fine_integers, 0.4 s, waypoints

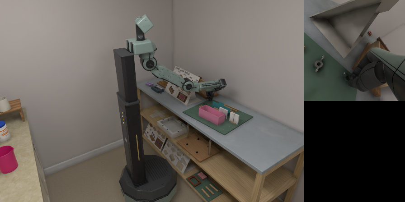R 736 19 32, 18 10 -98, -19 98 7, 0, tips 19 47 149, 22 67 151, 8 53 89, -13 49 80. Base. Camera -575 -1562 1080, 35 81 -47, 91 -42 -5
73577,1851,3243,-2712,29319,1282,0,1913,4679,14938,2171,6714,15137,800,5262,8939,-1342,4856,7954,0,0,0

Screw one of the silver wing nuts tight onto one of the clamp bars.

73581,1853,3639,-2712,29320,1282,0,2086,6215,14320,2445,5155,14501,800,5262,8540,-1342,4856,7554,1,1,-3
